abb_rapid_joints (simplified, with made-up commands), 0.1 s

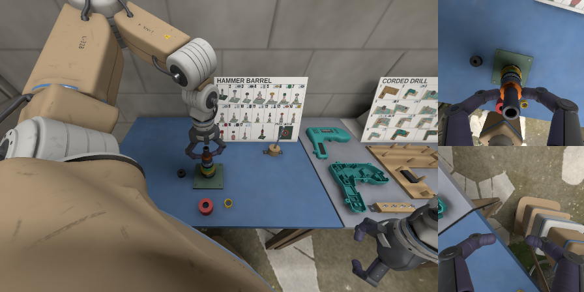R joints 112 18 -114 114 -66 11 -3, 342 -158 100, 0 0 -100, -99 -12 0, 46, tips 0 -32 130, 0 31 131. L joints 129 47 -126 137 -68 12 -38, 283 303 132, 0 1 -100, 84 -54 0, 31, tips 0 24 130, 0 -24 130. Torso joints 524. Base. Head 43 48. Camera 79 55 542, 49 46 -74, 68 -74 0
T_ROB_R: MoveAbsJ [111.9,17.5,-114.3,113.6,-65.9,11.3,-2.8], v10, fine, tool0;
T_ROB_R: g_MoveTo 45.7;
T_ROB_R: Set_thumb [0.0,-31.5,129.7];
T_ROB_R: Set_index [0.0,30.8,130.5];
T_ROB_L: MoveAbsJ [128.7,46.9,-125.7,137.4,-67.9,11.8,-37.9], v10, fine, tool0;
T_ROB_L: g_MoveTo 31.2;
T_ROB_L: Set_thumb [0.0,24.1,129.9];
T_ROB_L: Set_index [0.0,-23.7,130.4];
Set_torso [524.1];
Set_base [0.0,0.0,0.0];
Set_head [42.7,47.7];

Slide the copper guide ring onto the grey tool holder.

T_ROB_R: g_MoveTo 45.6;
T_ROB_R: Set_thumb [0.0,-31.4,129.8];
T_ROB_R: Set_index [0.0,30.9,130.4];
T_ROB_L: MoveAbsJ [128.5,47.0,-125.7,137.7,-67.8,11.3,-37.7], v20, fine, tool0;
T_ROB_L: g_MoveTo 33.1;
T_ROB_L: Set_thumb [0.0,26.0,129.8];
T_ROB_L: Set_index [0.0,-25.9,130.4];
Set_head [42.5,47.7];
